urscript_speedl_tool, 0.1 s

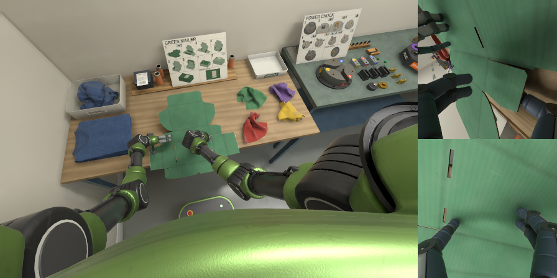R -52 967 408, -10 99 10, -79 -2 -61, 100, tips 0 -59 146, 12 58 146, -12 58 146. L -250 950 453, 71 56 43, -69 66 29, 46, tips 0 32 129, 12 -31 131, -12 -31 131. Base. Camera 1787, 0 91 42, 100 0 0

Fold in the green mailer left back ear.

speedl(in_tool([0.000, 0.000, 0.000, 0.00, 0.00, 0.00]), a=5) # right
rq_move(51) # right
set_thumb([0.000, 0.000, 0.000]) # right
set_index([0.000, 0.000, 0.000]) # right
set_middle([0.000, 0.000, 0.000]) # right
speedl(in_tool([0.009, -0.140, -0.016, 0.00, 0.00, 0.00]), a=5) # left
rq_move(162) # left
set_thumb([0.000, 0.000, 0.000]) # left
set_index([0.000, 0.000, 0.000]) # left
set_middle([0.000, 0.000, 0.000]) # left
set_base([0.000, 0.000, 0.00])
